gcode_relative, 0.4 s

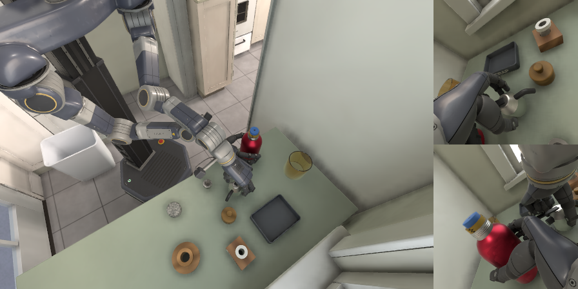R 635 62 88, 64 71 -28, 74 -67 0, 88, tips 15 -5 124, 21 98 126, 4 98 125, -13 97 122, -27 94 107. L 651 -89 41, 0 0 -100, -100 10 0, 56, tips 14 -9 124, 24 -82 126, 6 -79 125, -10 -42 58, -22 -41 52. Camera 717 -346 736, -26 46 -85, 88 48 -1

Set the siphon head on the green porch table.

T1 G91 G1 X0.0 Y0.0 Z0.0 A0.0 B0.0 C0.0 S94.4
T1 M100 (thumb) -0.6 1.1 1.1
T1 M100 (little) -0.4 1.3 -0.5
T2 G91 G1 X-0.3 Y-0.1 Z7.0 A0.0 B0.0 C0.0 S62.3
T2 M100 (thumb) 1.1 -1.9 -0.1
T2 M100 (index) -1.0 0.0 0.1
T2 M100 (middle) 0.0 -0.9 -0.6
T2 M100 (ring) 0.2 0.7 6.5
T2 M100 (little) -0.6 -0.1 2.3
